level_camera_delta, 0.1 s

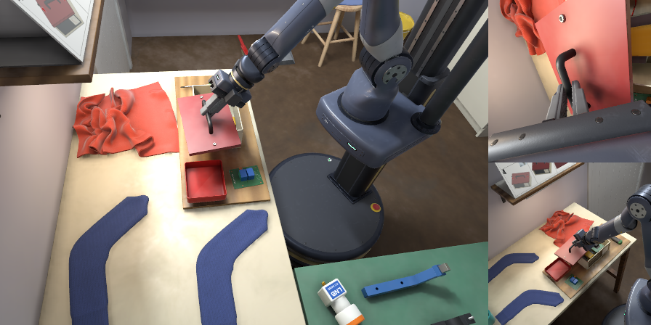R -50 675 679, -64 75 -18, 73 66 19, 11. Base. Camera 843, 6 80 60, 100 -8 0

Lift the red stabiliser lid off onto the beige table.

R488501442501496498489 B500500500
